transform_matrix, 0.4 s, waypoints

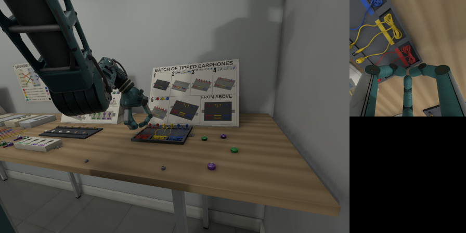R 170 434 41, -1 -1 -100, -100 4 1, 9, tips 0 -13 137, 11 6 136, -12 7 137. Base. Camera 195 -172 255, 20 93 -30, 97 -24 -10
matrix: -0.039 -0.999 -0.010 0.170 -0.999 0.039 -0.006 0.434 0.006 0.010 -1.000 0.041; gripper: 0.009; thumb: 0.000 -0.013 0.137; index: 0.011 0.006 0.136; middle: -0.012 0.007 0.137
base: 0.000 0.000 0.000

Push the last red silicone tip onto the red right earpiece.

matrix: -0.031 -0.994 -0.102 0.152 -0.987 0.047 -0.157 0.431 0.160 0.095 -0.982 0.009; gripper: 0.022; thumb: 0.000 -0.019 0.137; index: 0.016 0.010 0.137; middle: -0.016 0.009 0.137
